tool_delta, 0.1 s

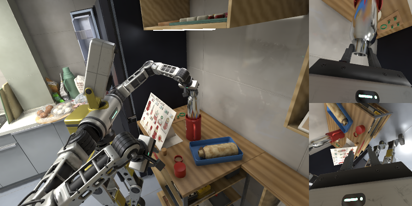R -59 463 442, 27 81 52, -37 59 -72, 42. L 203 436 950, 38 76 52, -80 0 60, 42. Base. Camera 1630, -5 46 89, 99 12 0

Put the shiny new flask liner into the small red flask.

R500500500 L516500519500500500490 B500500500
